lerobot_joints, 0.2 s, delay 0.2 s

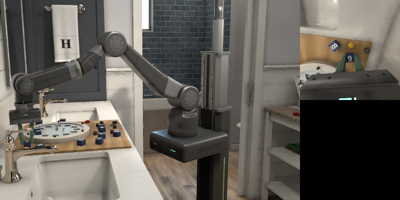R joints 7 62 43 0 75 -84, 743 -146 947, 0 0 -100, 98 -22 0, 25. Torso joints 488. Base. Camera 1070 1091 1315, -59 -79 -17, -80 60 0
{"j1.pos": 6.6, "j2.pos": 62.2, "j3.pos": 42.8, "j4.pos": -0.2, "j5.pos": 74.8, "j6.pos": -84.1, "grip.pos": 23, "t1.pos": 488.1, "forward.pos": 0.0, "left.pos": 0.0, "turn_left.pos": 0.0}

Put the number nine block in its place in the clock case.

{"j1.pos": 7.9, "j2.pos": 56.0, "j3.pos": 49.8, "j4.pos": -0.2, "j5.pos": 74.1, "j6.pos": -58.1, "grip.pos": 1, "t1.pos": 488.0, "forward.pos": -0.1, "left.pos": 0.0, "turn_left.pos": 0.0}
